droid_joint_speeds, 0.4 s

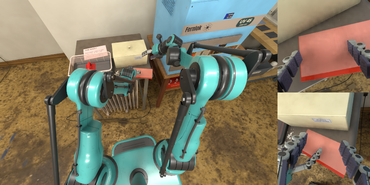R joints 16 23 124 33 65 -13, 660 -224 166, 54 36 -76, -3 -90 -44, 66. L joints -26 42 147 -7 46 10, 665 -110 26, 66 -23 -72, -33 -94 0, 90. Torso joints 94. Camera 41 -17 765, 49 -11 -86, -22 -97 0

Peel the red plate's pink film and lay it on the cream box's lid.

[0.02, 0.33, 0.08, -0.23, 0.31, -0.54, 0.43, -0.01, 0.09, -0.04, 0.01, 0.08, 0.01, 0.22, 0.000]
